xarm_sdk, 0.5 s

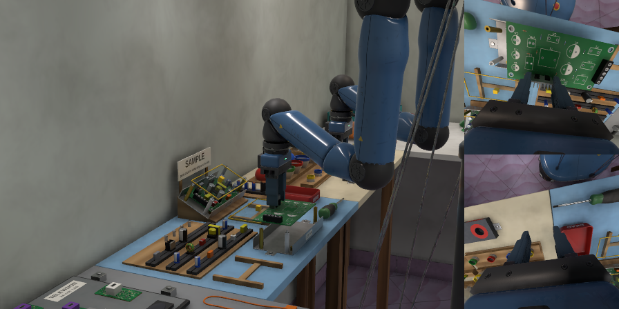R 366 -304 116, 0 0 -100, -9 100 0, 46. L 377 105 104, -1 1 -100, -9 100 1, 41. Base. Camera -392 1637 650, 49 -84 -24, -86 -50 -1
right.set_servo_cartesian([366.0, -304.3, 116.5, 180.0, 0.1, -175.0])
right.set_gripper_position(414)
left.set_servo_cartesian([377.2, 105.1, 104.0, 179.4, -0.3, -175.1])
left.set_gripper_position(373)
base.move(0.0, 0.0, 0.0)

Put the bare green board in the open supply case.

right.set_servo_cartesian([365.8, -304.2, 116.5, 180.0, 0.2, -175.1])
left.set_servo_cartesian([379.9, 73.5, 77.3, 179.7, 1.9, -175.6])
left.set_gripper_position(283)
base.move(-0.1, 0.0, 0.0)
